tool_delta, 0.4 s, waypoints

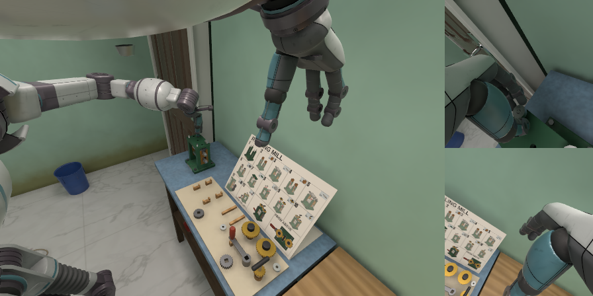R 120 154 302, 0 100 0, 83 0 55, 119, tips 21 -14 152, 30 130 154, 6 130 155. L -139 537 967, 0 100 0, 6 0 -100, 24, tips 22 -35 153, 34 -79 155, 9 -80 154. Camera 721, -1 56 83, 100 1 0

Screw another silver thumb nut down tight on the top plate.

R500500500t500500500 L500499500500500541493t500497500i500505500m500500500
